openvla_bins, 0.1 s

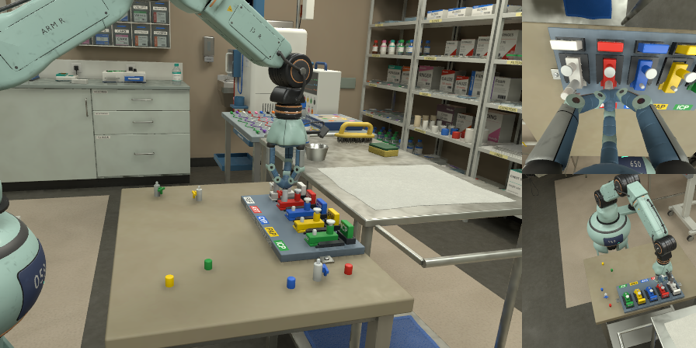R 56 18 995, -3 96 27, -21 26 -94, 0, tips 0 -5 145, 5 4 146, -4 4 146. Base. Camera 374, 4 -96 -28

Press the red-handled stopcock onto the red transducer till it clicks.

129 120 124 128 125 126 0 128 128 128 128 128 128 128 128 128 128 128 128
